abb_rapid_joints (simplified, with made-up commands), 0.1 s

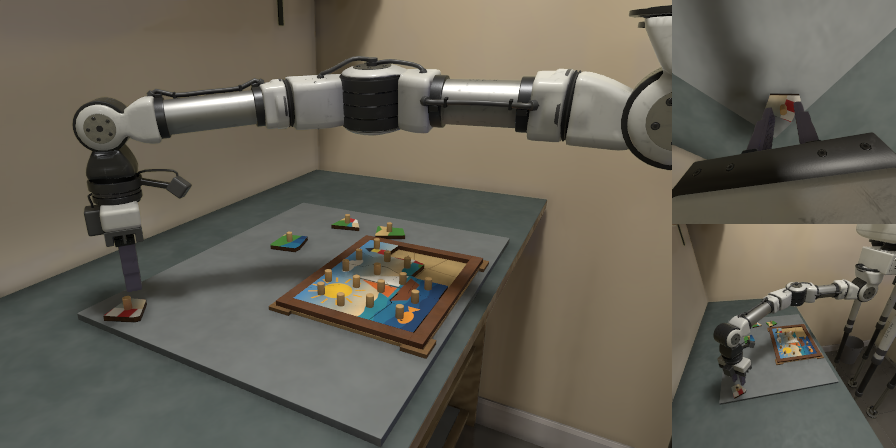R joints 2 91 -97 47 96 -86 -9, 880 250 72, -1 0 -100, -81 59 1, 28. Torso joints 633. Base. Camera 294 650 390, 48 -81 -35, -86 -50 -1
MoveAbsJ [2.1,91.3,-96.9,47.0,96.0,-86.0,-9.5], v10, fine, tool0;
g_MoveTo 28.1;
Set_torso [633.0];
Set_base [0.0,0.0,0.0];

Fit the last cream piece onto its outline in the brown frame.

MoveAbsJ [-1.1,90.3,-96.7,41.0,95.3,-85.6,-12.5], v300, fine, tool0;
